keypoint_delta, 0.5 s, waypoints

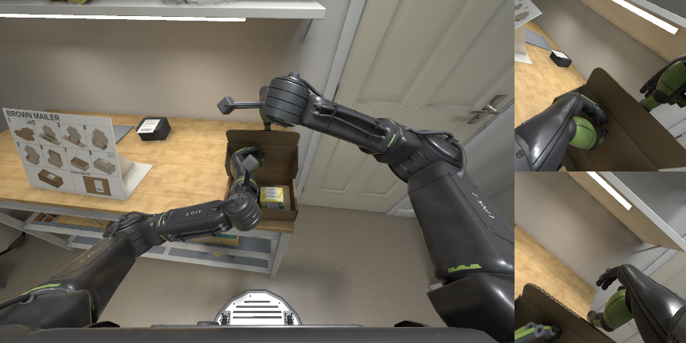R 26 268 447, 0 91 42, -3 -42 91, 50, tips 15 15 124, 23 80 125, 7 80 125, -10 40 66, -22 39 59. L 5 360 395, 59 25 77, 79 -1 -61, 9, tips 15 -34 125, 23 -57 125, 6 -60 125, -10 -40 66, -22 -39 59. Base. Head 0 48. Camera 1424, 0 74 67, 100 0 0

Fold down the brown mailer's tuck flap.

R496521489502501428502536448t500496500i500501500m500500500r500500500l500500500 L500500501504500497497500503t500500500i501494501m500500500r500500500l501500501 B500500500
